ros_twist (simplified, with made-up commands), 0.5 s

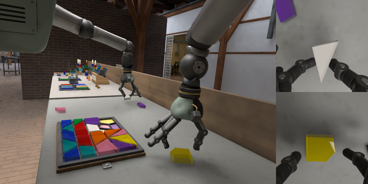R 458 -231 49, -4 2 -100, -87 49 4, 74, tips 0 -47 145, 23 98 133, 0 45 147, -23 103 129. L 645 435 50, 4 -3 -100, -89 45 -5, 20, tips 0 20 144, 23 -82 144, 0 -17 146, -23 -79 145. Base. Camera 69 -568 298, 54 82 -19, 84 -54 5

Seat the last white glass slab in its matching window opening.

right_twist: {linear: {x: 0.000, y: 0.000, z: 0.000}, angular: {x: 0.00, y: 0.00, z: 0.00}}
right_gripper: {position: 0.075}
right_thumb: {thumb_x: 0.000, thumb_y: 0.000, thumb_z: 0.000}
right_index: {index_x: 0.000, index_y: 0.000, index_z: 0.000}
right_middle: {middle_x: 0.000, middle_y: 0.000, middle_z: 0.000}
right_ring: {ring_x: 0.000, ring_y: 0.000, ring_z: 0.000}
left_twist: {linear: {x: -0.103, y: -0.136, z: 0.053}, angular: {x: -0.07, y: 0.06, z: -0.50}}
left_gripper: {position: 0.004}
left_thumb: {thumb_x: 0.000, thumb_y: -0.010, thumb_z: -0.003}
left_index: {index_x: 0.000, index_y: 0.007, index_z: 0.002}
left_middle: {middle_x: 0.000, middle_y: 0.011, middle_z: -0.005}
left_ring: {ring_x: 0.000, ring_y: 0.002, ring_z: 0.000}
cmd_vel: {linear: {x: 0.000, y: 0.000}, angular: {z: 0.000}}
